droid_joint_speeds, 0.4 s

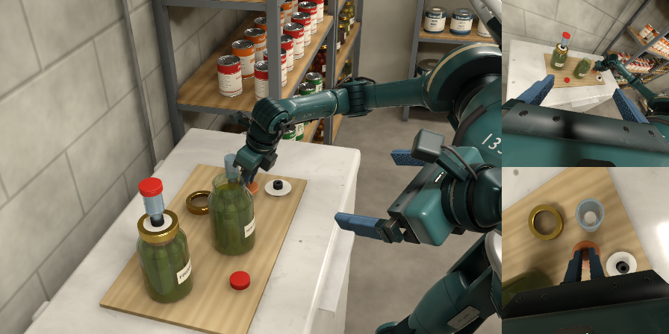R joints 53 46 -51 104 -132 101 75, 513 -280 67, 29 -18 -94, -54 -84 -1, 14. L joints 47 63 13 135 -71 83 31, 332 205 401, 55 -72 -43, -68 -68 27, 110. Torso joints 392. Base. Camera 465 723 797, 3 -82 -57, -100 0 -5

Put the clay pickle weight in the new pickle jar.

[0.67, -0.01, -0.21, 0.06, 0.55, 0.12, -0.43, 1.00, 0.01, 0.01, -0.01, 0.00, 0.00, 0.00, 0.00, 0.00, -0.002, 0.000, 0.000, 0.000]
